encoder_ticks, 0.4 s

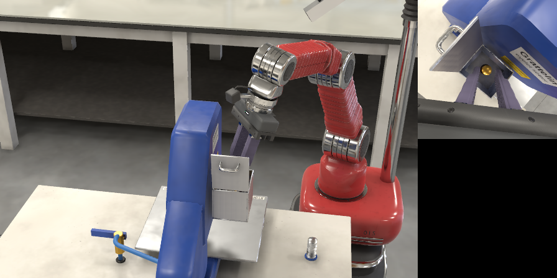R joints 20 26 47 -12 93 34, 607 -281 309, 14 -28 -95, -84 -55 4, 33. Camera 1869 -112 1135, -85 -16 -50, -18 98 0
2281,2347,2588,1910,3105,2434,33

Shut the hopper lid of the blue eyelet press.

2158,2404,2499,1654,3221,2314,33
